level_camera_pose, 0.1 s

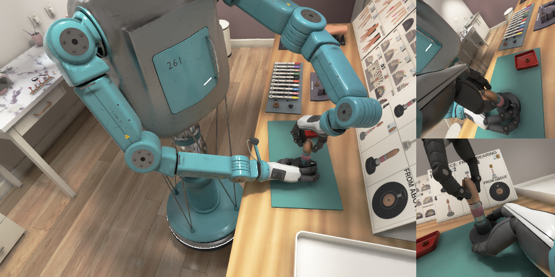R 203 698 518, 62 51 60, 73 -10 -67, 67, tips 16 14 125, 22 91 128, 6 101 126. L 213 594 513, 1 100 0, 63 0 -78, 26, tips 16 -25 124, 24 -67 125, 6 -66 125. Base. Camera 719, -10 71 69, 99 14 0
R551674379562551560573490433067t500500500i500500500m500500500 L553648378501600500563500422026t500500500i500500500m500500500 B500500500

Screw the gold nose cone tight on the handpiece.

R551675379561552560573491432052t503529494i496491500m503477499 L553648378500600500588500452032t500503500i500497500m500495500
